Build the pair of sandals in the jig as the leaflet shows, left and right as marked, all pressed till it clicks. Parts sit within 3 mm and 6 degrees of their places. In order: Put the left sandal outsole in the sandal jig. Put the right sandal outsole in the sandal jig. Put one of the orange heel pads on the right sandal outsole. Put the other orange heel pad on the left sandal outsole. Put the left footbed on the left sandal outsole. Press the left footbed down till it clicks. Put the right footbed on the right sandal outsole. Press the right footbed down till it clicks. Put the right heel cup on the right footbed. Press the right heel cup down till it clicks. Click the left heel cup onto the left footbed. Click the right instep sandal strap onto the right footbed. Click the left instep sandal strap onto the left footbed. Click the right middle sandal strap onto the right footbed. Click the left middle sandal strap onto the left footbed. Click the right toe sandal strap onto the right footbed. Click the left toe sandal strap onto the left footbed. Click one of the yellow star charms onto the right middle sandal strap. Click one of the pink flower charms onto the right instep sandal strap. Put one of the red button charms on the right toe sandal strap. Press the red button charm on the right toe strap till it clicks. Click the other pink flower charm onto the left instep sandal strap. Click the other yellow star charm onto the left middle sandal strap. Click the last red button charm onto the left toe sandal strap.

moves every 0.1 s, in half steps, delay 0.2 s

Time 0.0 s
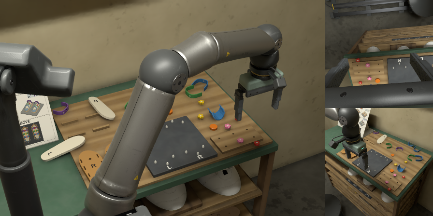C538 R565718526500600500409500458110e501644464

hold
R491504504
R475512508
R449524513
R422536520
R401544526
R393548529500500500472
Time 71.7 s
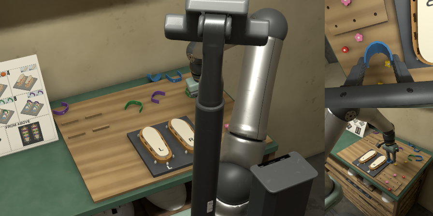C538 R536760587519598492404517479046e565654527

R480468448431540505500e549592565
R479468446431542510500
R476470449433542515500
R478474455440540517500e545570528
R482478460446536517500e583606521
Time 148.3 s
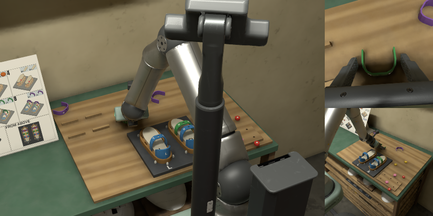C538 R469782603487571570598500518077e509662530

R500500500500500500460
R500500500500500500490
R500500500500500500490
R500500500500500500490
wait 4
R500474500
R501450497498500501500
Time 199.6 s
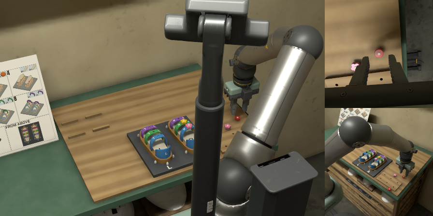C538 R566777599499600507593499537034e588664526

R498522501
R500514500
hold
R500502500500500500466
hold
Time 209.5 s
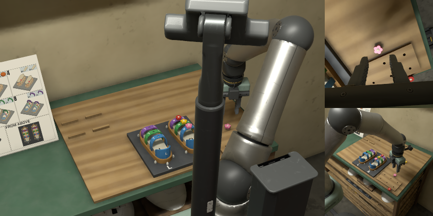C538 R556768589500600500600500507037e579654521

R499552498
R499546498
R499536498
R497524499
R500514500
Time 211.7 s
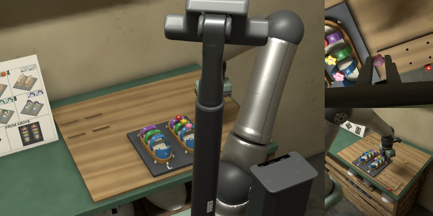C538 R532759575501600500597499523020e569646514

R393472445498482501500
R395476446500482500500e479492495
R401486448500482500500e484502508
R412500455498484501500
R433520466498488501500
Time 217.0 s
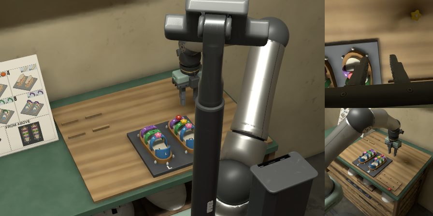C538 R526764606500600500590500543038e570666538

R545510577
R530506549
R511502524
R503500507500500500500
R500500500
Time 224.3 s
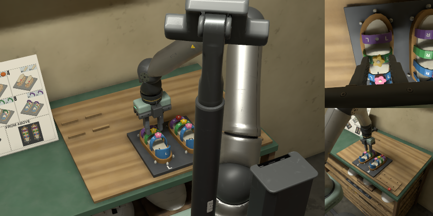C538 R492766564503600500590497544034e551650526

R534474500
R567490502
R597500501
R616506500501500502500
R622508500
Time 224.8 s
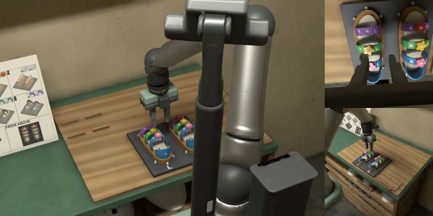C538 R503758564503600500590497544034e559645517

R625508501498502501500
R625508501498502501500
R627508500e555502459
R624506499500500500500e556506461
R625506501e553508465
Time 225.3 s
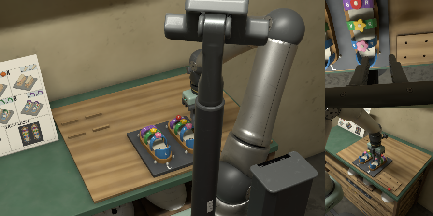C538 R537760565502600500590499543034e574643505

R625508501500500500500e550510470
R618510501
R605514500500502500500
R573524500
R542532499
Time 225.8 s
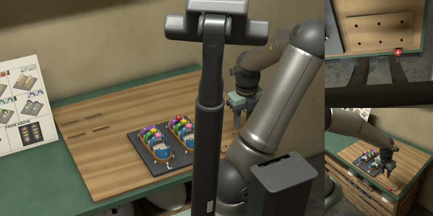C538 R570762566501600500590499543034e588647497

R518522502
hold
hold
R498514501
R498532501
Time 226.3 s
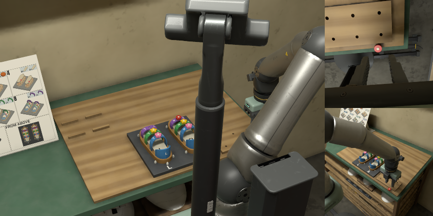C538 R578767566501600500591499542034e592649498

R498546501501500502500
R498552501
R497546499
R498534501
R500522500
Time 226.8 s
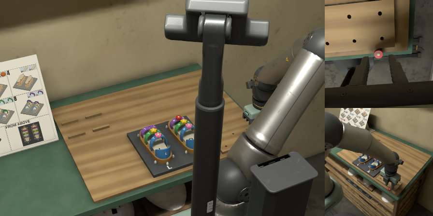C538 R578777566500600500591500542034e595655505

R502514499
R499508498
R500502500500500500466
R500500500
hold
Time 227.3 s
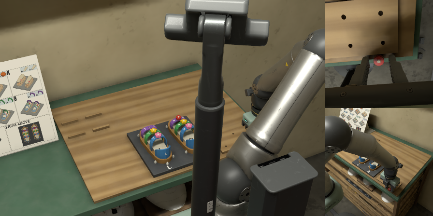C538 R578782566500600500591500542031e596656508

hold
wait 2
R500470500
R500440500
R498442501
R492456501
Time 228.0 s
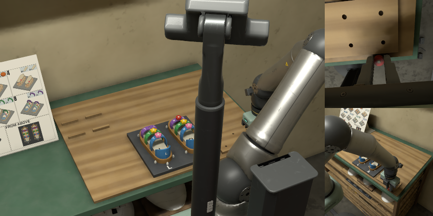C538 R578777566500600501591500542017e594653503

R469446503
R441430503
R407438508
R384458511
R373476511
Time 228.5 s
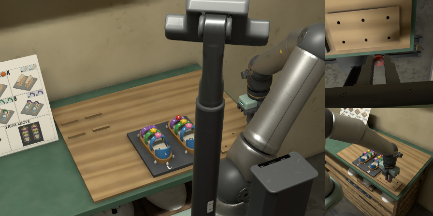C538 R568761567500600501591499542017e584645498

R371484511
R370486512
R370486512
R371486511501498502500
R373486511
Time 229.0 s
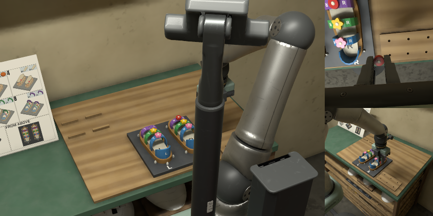C538 R533755569501600500591499542017e570643508

R371488511
R374496512
R388512511
R410530507
R446546504
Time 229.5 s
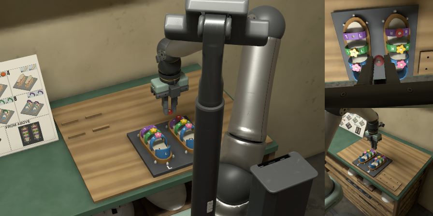C538 R498753571500600500590500543017e556648522

R475552503
R494542500
R499528498
R502514499
hold
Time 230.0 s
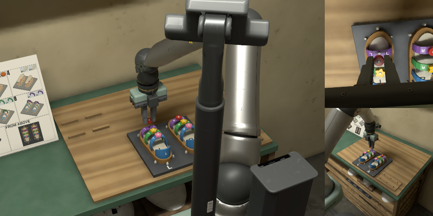C538 R488764572500600500590500543017e550654531

hold
hold
R500504500
R500510500
R500514500498500501500
R500514500
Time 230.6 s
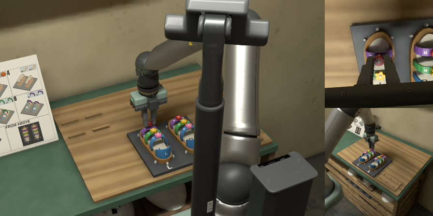C538 R488766572500600501590500543017e550655532

R500516500
R500518500
R500518500
R500520500
R500522500
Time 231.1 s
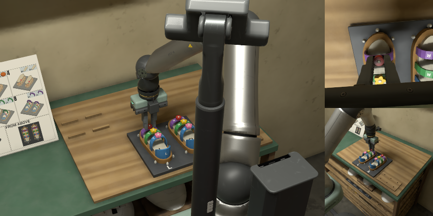C538 R488768572500600500590500543017e550656533

R500520500
R500512500
R502504499
R500496500
R500490500
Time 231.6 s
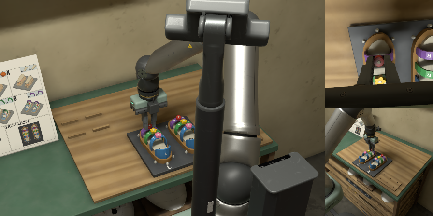C538 R488769572500600500590500543017e550656533

R500490500
hold
hold
R500504500
R500508500499500498500
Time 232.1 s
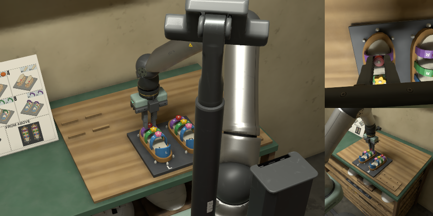C538 R488767572499600500590501543017e550656533

R500508500
R500502500502500499513
hold
hold
hold
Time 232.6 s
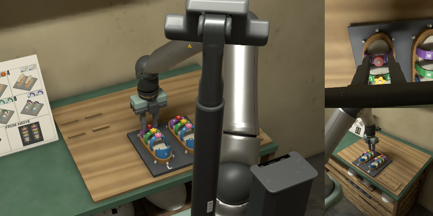C538 R488768572500600501590500543030e549656533

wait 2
R500490500
R500478500
R501456497
R500438496
R505426490e517472461
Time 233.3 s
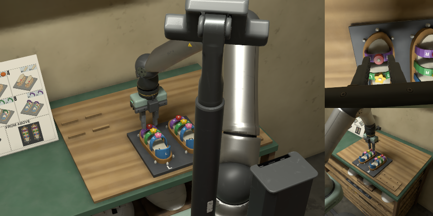C538 R488765572500600501590500543030e550653530

R508422482498500501540
R512424476498500501540
R511432472499500498540e515470451
R509450479499500498539e516484468
R506468489e515494483
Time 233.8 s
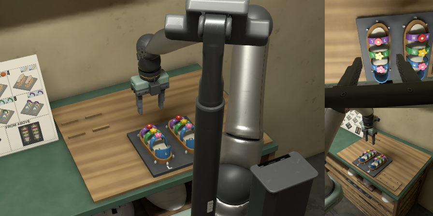C538 R490745568500600501590500543073e555645517

R502486495e509498495
hold
hold
hold
hold
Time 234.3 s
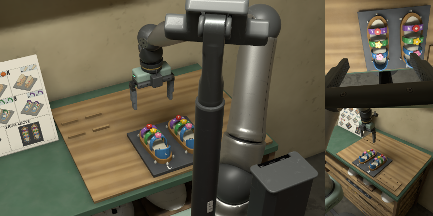C538 R491739565500600500590500543109e557644515

hold
hold
hold
hold
hold
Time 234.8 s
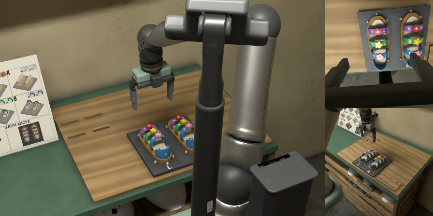C538 R491739565500600500590500543109e557644515

hold
hold
hold
hold
hold
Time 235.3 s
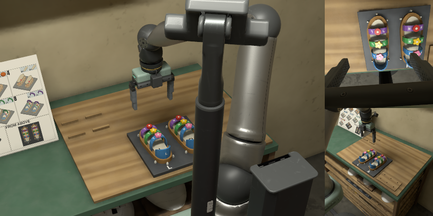C538 R491739565500600500590500543109e557644515

done
